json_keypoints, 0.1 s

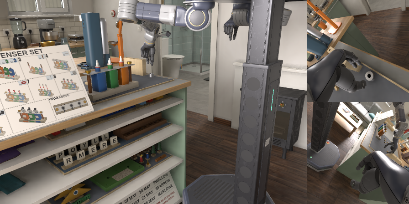R 270 -439 1094, 0 0 -100, -4 100 0, 18, tips 15 24 124, 15 70 126, 7 43 74, -10 40 66, -21 39 59. L 546 38 978, 0 1 -100, -86 50 0, 44, tips 15 -17 125, 24 -76 125, 6 -76 125, -10 -40 66, -22 -39 60. Base. Camera -574 1143 1247, 67 -67 -32, -71 -70 -3
{"right": {"points": [269.7, -439.2, 1213.7, 270.3, -458.0, 1093.7, 268.8, -420.0, 1093.8], "thumb": [15.0, 23.9, 124.0], "index": [14.9, 70.5, 125.6], "middle": [6.5, 43.4, 74.5], "ring": [-9.7, 39.9, 66.0], "little": [-21.1, 39.4, 59.4]}, "left": {"points": [546.1, 37.2, 1097.6, 518.1, 54.0, 977.8, 573.5, 21.6, 977.5], "thumb": [14.7, -17.1, 124.7], "index": [23.6, -76.4, 125.3], "middle": [6.3, -76.0, 125.3], "ring": [-9.8, -40.2, 66.4], "little": [-21.6, -39.3, 59.9]}, "base": [0.0, 0.0, 0.000]}

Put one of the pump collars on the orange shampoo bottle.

{"right": {"points": [269.8, -438.7, 1213.9, 270.4, -457.5, 1093.8, 268.9, -419.5, 1093.9], "index": [14.9, 70.9, 126.0], "middle": [6.5, 43.4, 74.6], "ring": [-9.8, 39.9, 65.9], "little": [-20.9, 39.4, 59.4]}, "left": {"points": [546.4, 37.6, 1062.0, 518.6, 54.0, 942.1, 574.0, 21.7, 942.0], "thumb": [14.6, -16.8, 124.8], "index": [23.6, -76.7, 125.9], "middle": [6.3, -75.9, 125.7], "ring": [-9.8, -40.2, 66.5], "little": [-21.0, -39.4, 59.2]}, "base": [-0.1, 0.1, 0.000]}
